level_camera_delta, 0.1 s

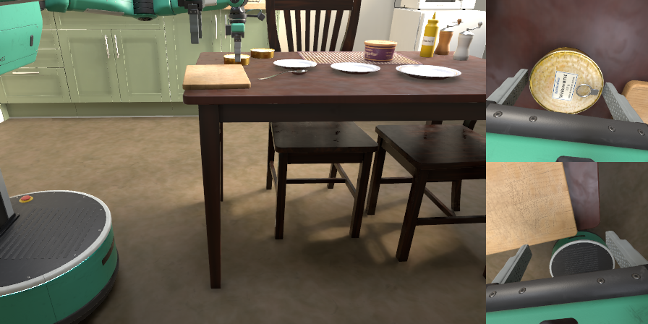R -128 125 1079, 0 100 0, 4 0 -100, 110. L -21 241 1469, -1 100 0, 4 0 -100, 110. Camera 1021, 0 43 90, 100 0 0

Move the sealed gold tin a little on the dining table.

R500500500500500500500 L500512500500500500460
